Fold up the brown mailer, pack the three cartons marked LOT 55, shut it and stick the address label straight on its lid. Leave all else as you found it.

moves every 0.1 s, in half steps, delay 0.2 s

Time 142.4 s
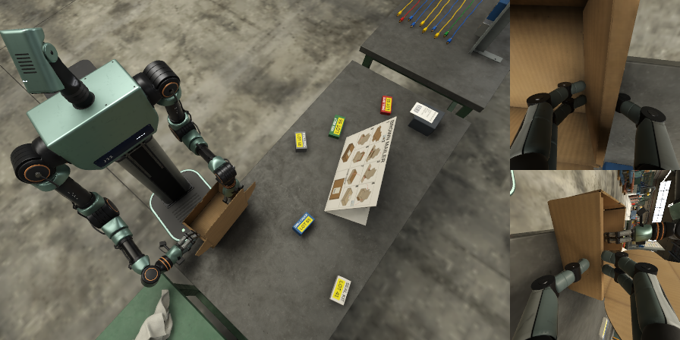C567 R421804305557541571524409533017t500483645i512517646m488517646e337761321 L462817353505599487561507579026t500523644i512479645m488481645e406765419

L502504505t500489497i500510498m500512497
Rm500494498 L502504505t500489497i500511497m500513496
Ri500488496 L502504505t500488496m500513496
Lt500487496i500511497m500514496
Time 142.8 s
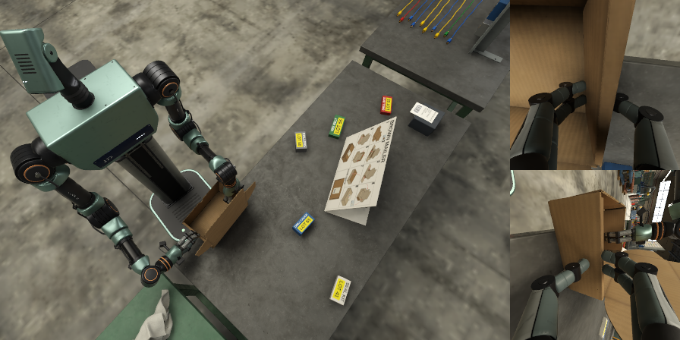C567 R421805304557540571524409533017t500483645i512517646m488517646e337761321 L462817353505599487561507579023t500521644i512480645m488482646e407765420

L502504505500500500500i500512496m500515495
L502504505499500502500t500486495i500513496
L502504505496500503500i500514495m500516494
L502502505495502504500t500485494m500517494
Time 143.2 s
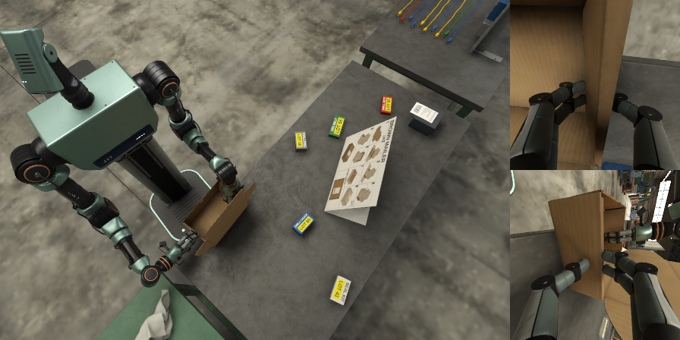C567 R421804304557540571524409533017t500483645i512517646m488517646e337761321 L463817353505599486561508579022t500521644i512481646m488482646e408765421

L502502505495502506500
L502502505492502507500t500484494i500515494m500518493
Ri500487496m500494498 L502500505493500505500
L501500503493500505500t500482494i500517494m500519493
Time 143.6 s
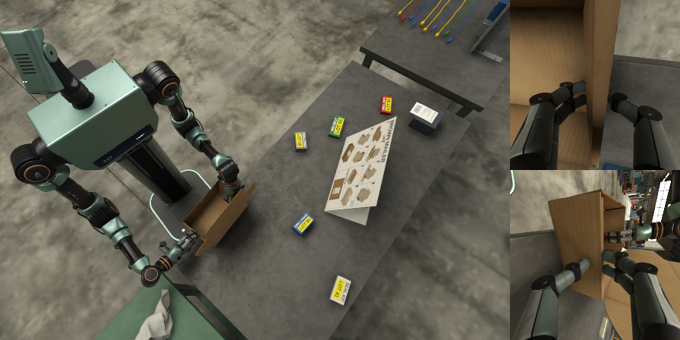C567 R421804305557540572524409533017t500483645i512517646m488517646e337761321 L463817354501598481562514577019t500519643i512482645m488483646e411765425

L499498502492502507500t500482493i500516494m500519493
L499498502493502505500t500482492i500515494
Ri500488496 L498498499494500504500t500481492i500514494m500516493
L496498498495500504500t500481492i500511496m500514495
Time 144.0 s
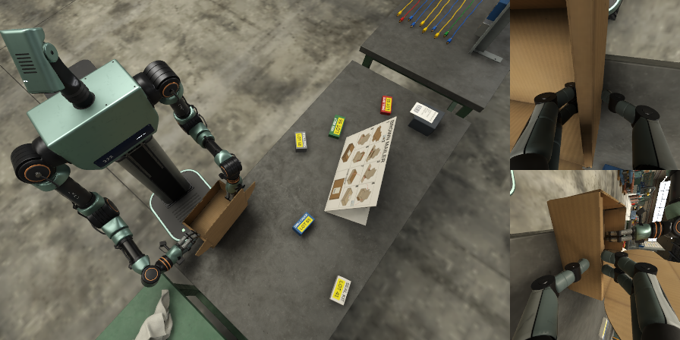C567 R421804305557541571524409533016t500483645i512516646m488517646e337761321 L463817354497597477562520576005t500514643i512492642m488493643e414764429

Lt500480491m500514494
Rm500495499 L497498496t500479491i500513495m500516493
Lt500478489i500515493m500517491
Lt500477489m500518491
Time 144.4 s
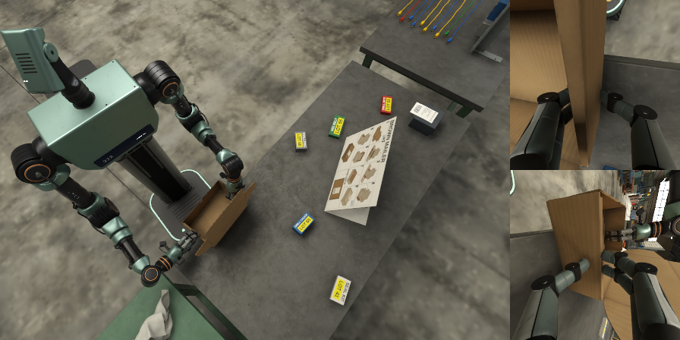C567 R421804305557541571524409533016t500483645i512516646m488517646e337761321 L463817355496597476561522576004t500513643i512492644m488493645e415764430

Lt500476488i500516492m500519491
R497512501498500504500i500489497 L496496495t500486494i500509496m500511495
R501516503497498505500 L496492495t500499500i500501500m500501500
R502518501496498507500m500495499 L496482498496500498500t500501500i500499500m500499500
L495466502491500495500t500502500i500497500m500497500
R499510502 L495444509482502495500t500501499i500496500m500496500
R499496502 L495422513470504501500t500505499i500491501m500489500
